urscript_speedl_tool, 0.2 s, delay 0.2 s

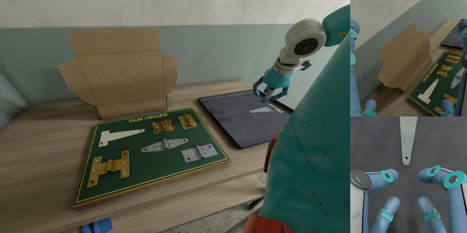R 353 244 445, 15 93 34, -49 37 -79, 36, tips 0 -25 123, 25 0 123, 0 25 123, -24 0 123. L -278 -98 60, 42 17 89, 87 -37 -34, 126, tips 0 73 123, 73 0 123, 0 -73 123, -73 0 123. Base. Head -47 38. Camera 361, 0 62 79, 100 0 0

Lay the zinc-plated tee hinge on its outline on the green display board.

speedl(in_tool([0.104, -0.141, 0.136, -0.39, 0.11, 0.00]), a=5) # right
rq_move(182) # right
set_thumb([0.000, 0.000, 0.000]) # right
set_index([0.000, 0.000, 0.000]) # right
set_middle([0.000, 0.000, 0.000]) # right
set_ring([0.000, 0.000, 0.000]) # right
speedl(in_tool([0.000, 0.000, 0.000, 0.00, 0.00, 0.00]), a=5) # left
rq_move(0) # left
set_thumb([0.000, 0.000, 0.000]) # left
set_index([0.000, 0.000, 0.000]) # left
set_middle([0.000, 0.000, 0.000]) # left
set_ring([0.000, 0.000, 0.000]) # left
set_base([0.000, 0.000, 0.00])
set_head([0.00, 0.00])
